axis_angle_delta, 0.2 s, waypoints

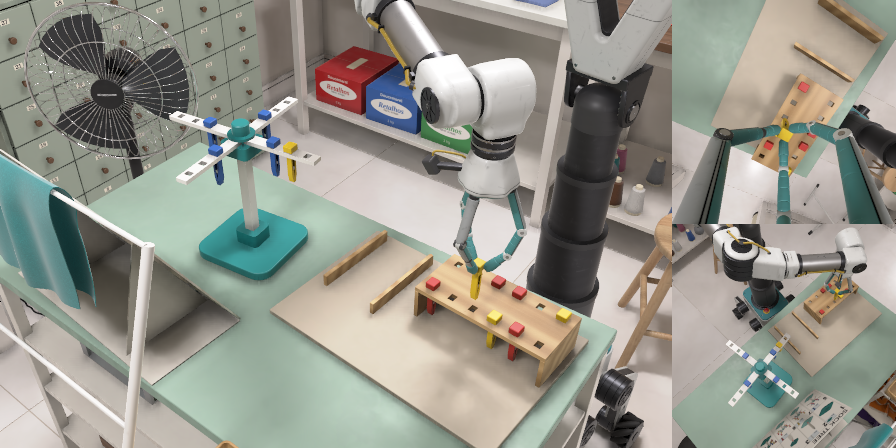R 514 107 174, 1 1 -100, -100 -9 -1, 15, tips 0 -12 199, 14 7 199, -13 7 199. Base. Camera 1234 598 907, -52 -60 -61, -74 67 -2

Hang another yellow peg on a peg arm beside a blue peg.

position: 0.7 -3.2 7.5; rotation: -0.11 0.06 0.99 0.5; gripper: 0.1; thumb: 0.0 0.7 -0.2; index: -1.1 -0.6 -0.4; middle: 1.1 -0.5 -0.4
base: 0.0 0.0 0.0
